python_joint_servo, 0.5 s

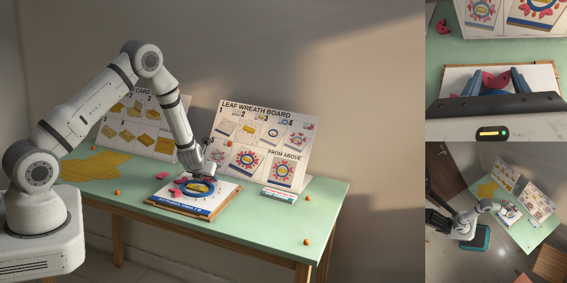R joints -22 47 110 135 29 22, 630 308 818, 48 56 -67, 75 -66 -1, 54. Torso joints 482. Camera 175 -1041 1488, 31 89 -35, 95 -31 4
arm.servo_j([-0.377, 0.827, 1.918, 2.354, 0.506, 0.392])
arm.gripper.move(0.054)
torso.move(0.482)

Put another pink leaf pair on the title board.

arm.servo_j([-0.377, 0.830, 1.919, 2.363, 0.511, 0.381])
arm.gripper.move(0.069)
